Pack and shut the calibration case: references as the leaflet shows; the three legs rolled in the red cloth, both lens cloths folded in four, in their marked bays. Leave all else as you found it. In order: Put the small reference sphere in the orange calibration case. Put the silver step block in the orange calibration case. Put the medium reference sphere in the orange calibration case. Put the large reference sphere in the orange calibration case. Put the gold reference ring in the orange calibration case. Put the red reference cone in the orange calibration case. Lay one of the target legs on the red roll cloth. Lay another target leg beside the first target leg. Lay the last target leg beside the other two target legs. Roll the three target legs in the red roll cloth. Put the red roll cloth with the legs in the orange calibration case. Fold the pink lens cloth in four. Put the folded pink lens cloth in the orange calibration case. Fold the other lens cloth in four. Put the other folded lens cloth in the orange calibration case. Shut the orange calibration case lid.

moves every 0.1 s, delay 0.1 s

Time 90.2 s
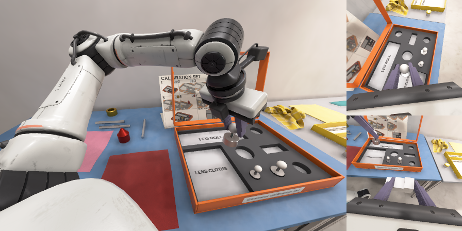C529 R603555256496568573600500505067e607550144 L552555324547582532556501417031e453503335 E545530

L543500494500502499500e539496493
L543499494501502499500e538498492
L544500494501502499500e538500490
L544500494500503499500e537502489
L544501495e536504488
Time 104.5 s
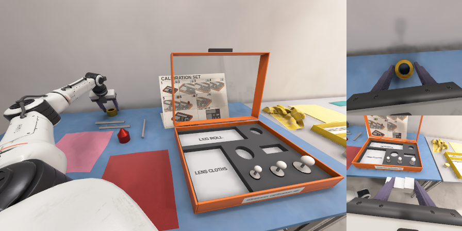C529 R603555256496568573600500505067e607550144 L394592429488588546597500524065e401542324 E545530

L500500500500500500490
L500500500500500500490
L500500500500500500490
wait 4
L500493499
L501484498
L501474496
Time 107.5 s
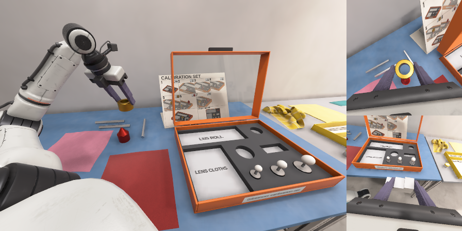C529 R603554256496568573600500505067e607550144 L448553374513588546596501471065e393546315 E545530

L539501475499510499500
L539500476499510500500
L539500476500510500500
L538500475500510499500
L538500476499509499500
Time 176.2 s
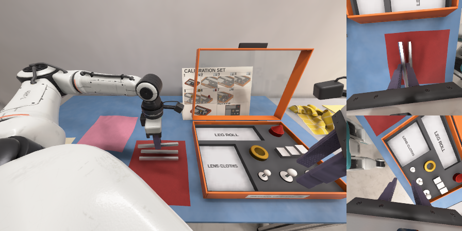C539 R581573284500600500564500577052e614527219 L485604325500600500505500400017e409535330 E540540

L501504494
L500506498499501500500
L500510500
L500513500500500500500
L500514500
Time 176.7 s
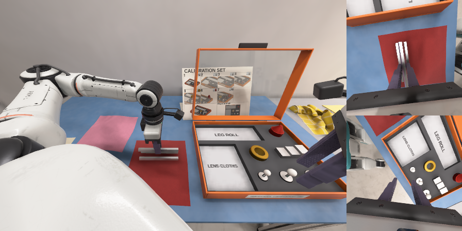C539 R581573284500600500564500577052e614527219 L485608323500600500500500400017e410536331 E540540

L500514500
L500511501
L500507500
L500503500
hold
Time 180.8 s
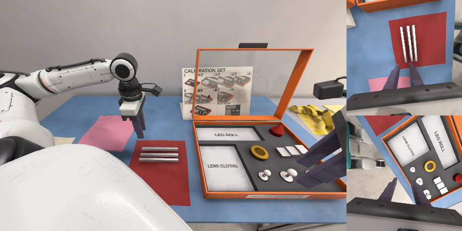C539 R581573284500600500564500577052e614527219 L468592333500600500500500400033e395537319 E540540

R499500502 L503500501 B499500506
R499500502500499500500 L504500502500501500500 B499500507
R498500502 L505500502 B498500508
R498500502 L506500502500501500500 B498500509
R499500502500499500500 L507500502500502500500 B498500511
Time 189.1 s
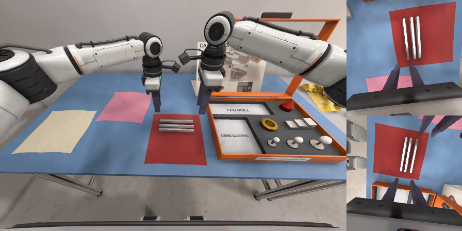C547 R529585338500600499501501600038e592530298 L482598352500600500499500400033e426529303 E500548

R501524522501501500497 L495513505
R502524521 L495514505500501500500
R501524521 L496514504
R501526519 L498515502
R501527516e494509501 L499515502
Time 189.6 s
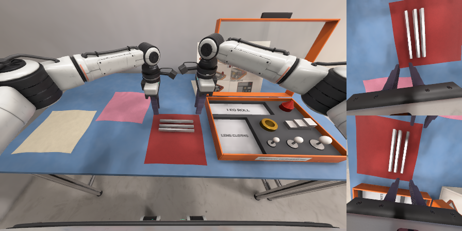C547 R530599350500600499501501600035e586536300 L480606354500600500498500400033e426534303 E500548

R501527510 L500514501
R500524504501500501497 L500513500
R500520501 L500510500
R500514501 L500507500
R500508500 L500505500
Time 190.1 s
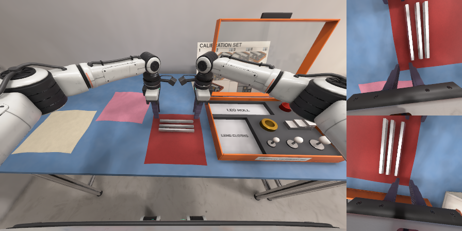C547 R530612353500600500501500600035e584542301 L480613355500600500498500400033e426538303 E500548

R500504500 L500503500
R500504500 L500503500
R500505500 L500504500e499498499
R500505500 L500505500
R500504500 L500505500
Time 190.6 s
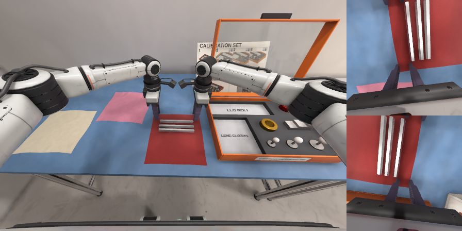C547 R530615353499600500501500600032e584544301 L480615355500600500498500400033e426538303 E500548

R500504499 L500505500
R500503500
L500501500
hold
R500500500
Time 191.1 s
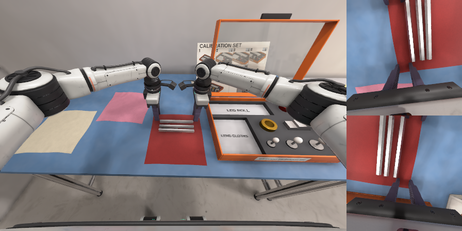C547 R530617353499600500501500600032e584545301 L480617355500600500498500400033e426539303 E500548

hold
hold
R500501500 L500501500
R500502500
L500501500
L500501500500500500497
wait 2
L500501500500500500496
L500500500500500500509
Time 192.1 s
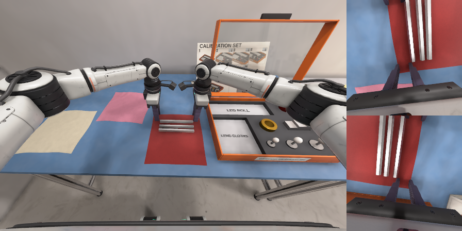C547 R530617353500600500501500600032e584545301 L480617355500600500498500400033e426540303 E500548

hold
hold
R500501500500500500494 L500501500500500500493
hold
R500501499
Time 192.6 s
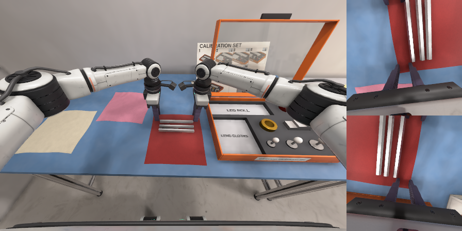C547 R530617353500600500501500600032e584545301 L480617355500600500498500400032e426540303 E500548

hold
hold
hold
R500501500500500500495 L500501499500500500496
R500501499 L500501498
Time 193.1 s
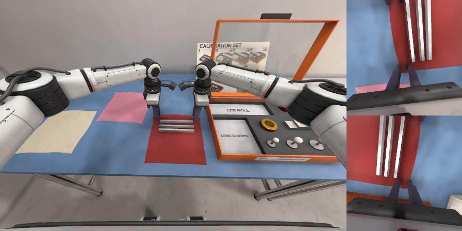C547 R530617353500600500501500600021e584545301 L480617355500600500498500400019e426540303 E500548

R500501498500500500495 L500501498500500500495
R500501497 L500501497
R500501497500500500495 L500501497500500500495
R500501497 L500501497
R500501497499500500497 L500501498499500500497
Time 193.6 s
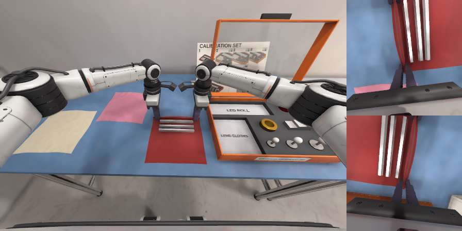C547 R530617352500600501501499600011e585545300 L480617353500600501498501400009e425540303 E500548

R500501497 L500501498
R500501498 L500501497
R500501497 L499501497
L499501498
R500501498 L500501498
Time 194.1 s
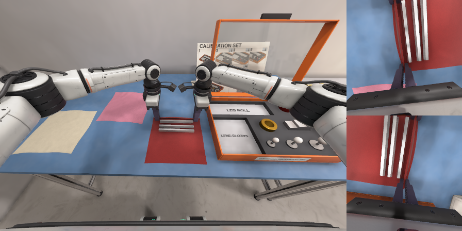C547 R530617350500600500501500600008e586545300 L480617352500600500498500400006e424540303 E500548

hold
hold
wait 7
R500499500501500500500 L500499499501500500500
R500497500502500500500 L500497499502500500500
R500494500504500500500 L500494499503500500500
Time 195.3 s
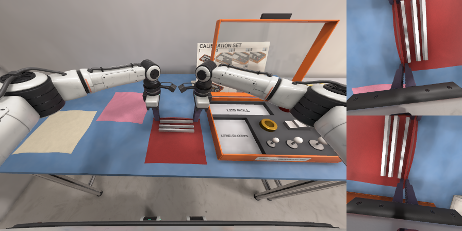C547 R530617350500600500501500600008e586545300 L480617351500600500498500400006e423539302 E500548

R500491500505500500500 L500491499504500500500
R500490499505500500500 L500490499506500500500
R500490498506500500500 L500490498507500500500
R500490497507500500500 L500491496507500499500
R500491496508500500500 L500491495508500499500
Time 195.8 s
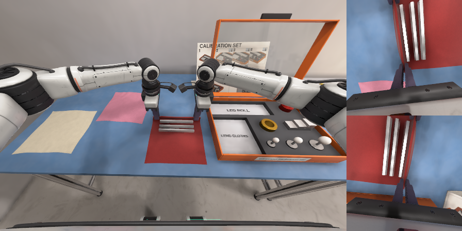C547 R530613349500600510501490600008e591543298 L480613350500600510498510400006e419536301 E500548

R500492495508500499500 L499492495508500500500
R500494496508500499500e510494496 L499494495507500500500e491492497
R500495497506500500500 L500495496506500500500
R500497497503500500500 L501496498504500500500
R500498499502500500500 L500498499
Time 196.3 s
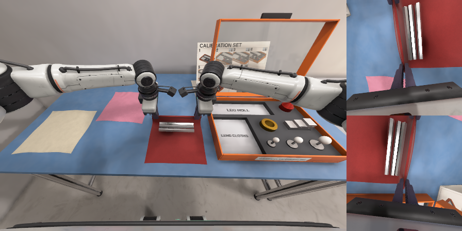C547 R530608347500597524501476597008e596541296 L480608348501597524498524403006e412532299 E500548

hold
L500500500500500500500
hold
hold
hold
hold
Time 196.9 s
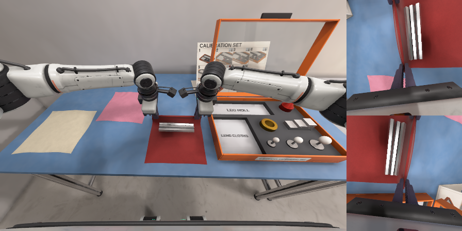C547 R530608347500597526501474597008e597540296 L480608348501597525499525403006e412532299 E500548

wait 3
R500499498501500500500 L500499498502500500500
R500498496503500500500 L500498496504500500500
R500496495505500500500 L499496495505500500500
R500495494506500500500 L499495494506500500500
R500495492507500500500 L500495492507500500500
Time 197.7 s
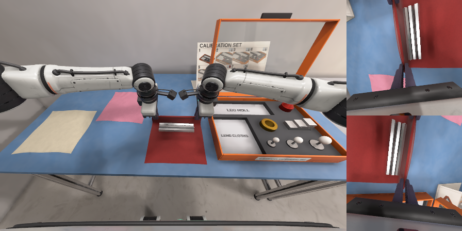C547 R530607345500595530501470595008e598540295 L480607346501595530498530405006e410532298 E500548

R500496490508500500500 L500496491508500500500
R500497490508500499500 L499497490508500500500
R500498490508500499500 L499497490507500500500
R500498490508500500500 L500498490507500500500
R501499489507500500500 L500499490507500500500
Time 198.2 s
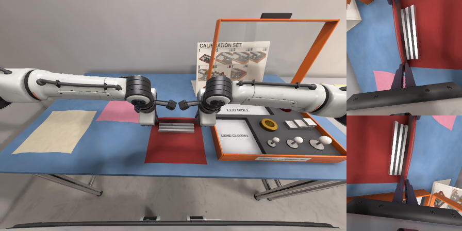C547 R530605340501590544501456590008e602540293 L479605341501590544498544410006e406531296 E500548

R500500490506500500500 L500501490507500500500e498499499
R500500492506501500500e502500499 L500501491506500500500
R500500493504500500500 L500499493504500500500
R500500495503500500500 L500500495503500500500
R500501497 L500501497
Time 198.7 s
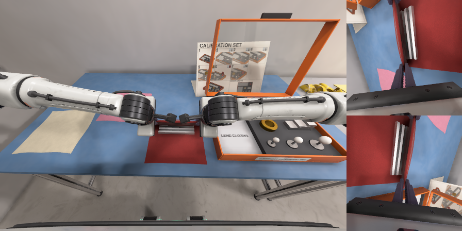C547 R530605335500584555501445584008e604541292 L479605336501584554499554416006e406530296 E500548

hold
hold
hold
hold
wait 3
R500501498501500500500 L500501498501500500500
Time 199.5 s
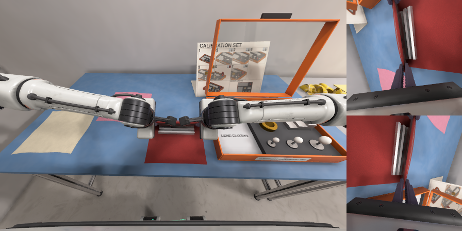C547 R530605335501583556502444583008e604542292 L479605335501583555499555417006e406531296 E500548

R500502496 L500501496
R500503494501500500500 L500502494501500500500
R500503493502500500500 L499503493502500500500
R500503491503500500500 L499504491502500500500
R500503490 L500504490502500500500
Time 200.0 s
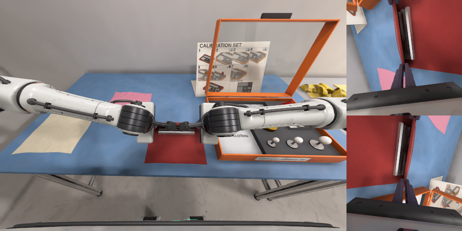C547 R530606332501581558502442581008e604543291 L479606333501582558499558418006e406532296 E500548

R500504489502500500500 L500504489502500500500
R500504489 L500504489502500500500
R500504489501500500500 L500504490
R500504490501500499500 L499504490501500500500
R499504491 L499504490
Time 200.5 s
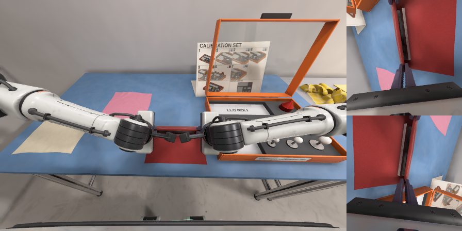C547 R530608326501580561501439580008e604546291 L479608327502580560499561420006e406534296 E500548

R500503491 L500503491
R500502493501500500500 L500502493501500501500
R500502495 L500502495
hold
hold
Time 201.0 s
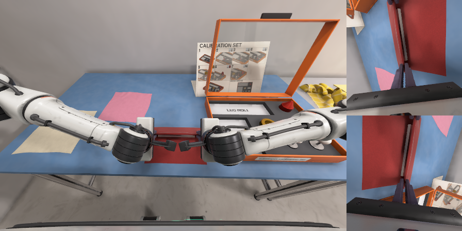C547 R530610322501579562501438579008e603548291 L479609323501579562498562421006e408536297 E500548

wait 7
R500501499 L500501499
R500502498 L500502498
R500503497 L500503497
R500503497 L500503497
hold
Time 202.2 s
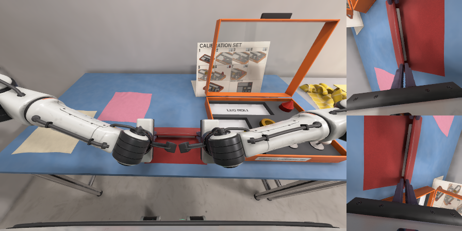C547 R530610321501579562501438579008e603548291 L479610322501579562498562421006e408537297 E500548

hold
L500500500
hold
R500500500500500500519 L500500500500500500520
R500500498 L500500499
R500500497 L500500497
hold
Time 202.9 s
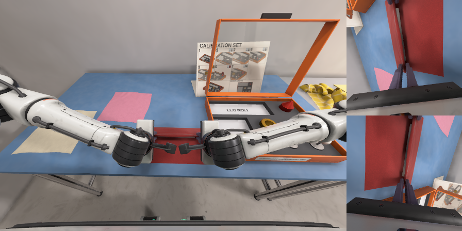C547 R530611321501579562501438579008e602549291 L479611322501579562498562421023e408537297 E500548

hold
hold
hold
hold
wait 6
R500497498 L500496498
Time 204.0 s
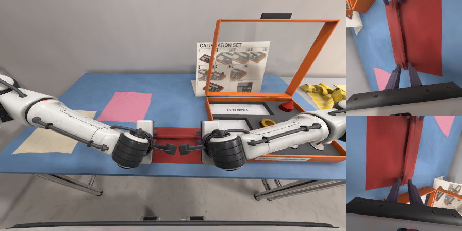C547 R529611320501579562501438579027e602549291 L479611321501579562498562421026e408537297 E500548

R500492495499500500504 L500492495499500500504
R500489492497500500500 L499489492497499500500
R500488489494500500500 L499488489494499500500
R500490487490500500500 L500490488490500500500
R500493487487500500500e504488500 L500493487487500500500e494487497
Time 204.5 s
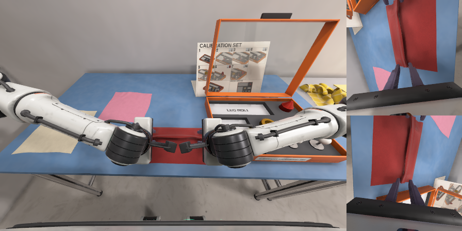C547 R529606317501582558501442582031e603546292 L479606318501582558499558418030e407535297 E500548

R500494487486500500500e502487500 L500495486486500500500
R500495486486501501500 L500495486486500500500
R500497486486501501500 L499497486485500501500
R500499485485500500500 L500499485485500500500
R499501484485500500500 L500501485486500500500
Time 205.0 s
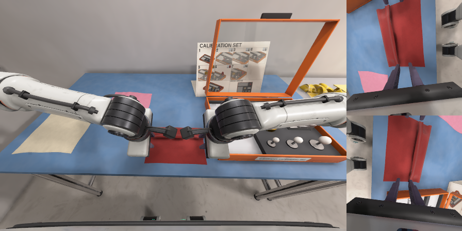C547 R530603308500595532502468595031e604541291 L479603309500595532498532405030e405530295 E500548

R499504484486500500500 L500504485486500500500
R499506483486500500500 L500506484486500500500
R500507483486500501500 L500506484486500500500
R500510486488500501500 L499510487488500501500
R500513490492500500500 L499513491492500501500
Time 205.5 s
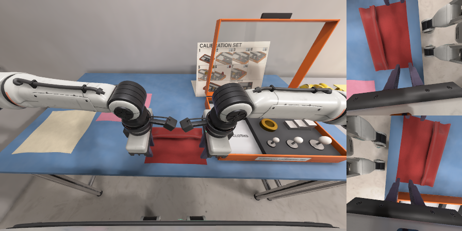C547 R529606299500600506502494600031e604542291 L479606301500600506499506400030e404532295 E500548

R500513494496500500500 L500513495496500500500
R500510499499500500500 L500511498
R500506500
R500502500
L500500500
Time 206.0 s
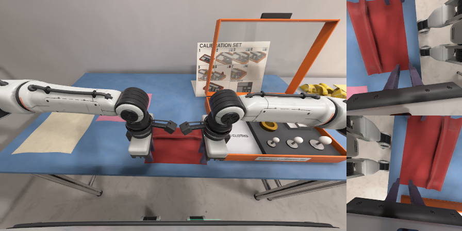C547 R529611297500600500502500600031e604546291 L479611299500600500498500400030e404536295 E500548

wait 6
R500498503 L500498503
R500496506 L500496506
R500494510 L500494510
R500493512 L500493513
R500494516 L501493515
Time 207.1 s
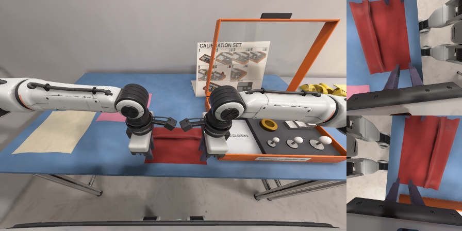C547 R529609300500600500502500600031e604545291 L479609301500600500499500400030e404535295 E500548

R501495519 L501495517e502493501
R501497519e498495502 L500498519
R500499519 L500499519
R500500520 L501500519
R500501520 L501501519
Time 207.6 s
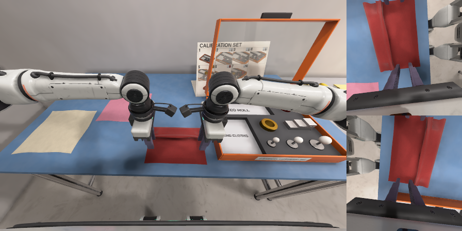C547 R529607310500600500502500600031e603543292 L479607311500600500498500400030e406532296 E500548

R500501520 L500501520
R500503518 L500503518
R500507513 L500508513
R500511508 L500512508
R500511503 L500511503
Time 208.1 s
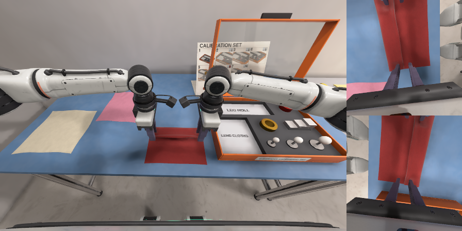C547 R529609320500600500502500600031e600544294 L479609320500600500498500400030e408534297 E500548

R500508501 L500508501
R501505500
hold
hold
hold
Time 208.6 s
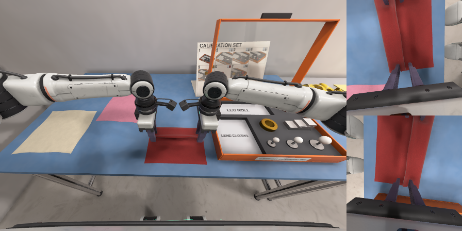C547 R530613320500600500502500600031e600545293 L479613321500600500498500400030e408536297 E500548

R499500498 L500500498
R500500496 L500501496
R500500494 L500501493
R500501492 L500501492
R500503490 L500502491
R500504490 L500504490
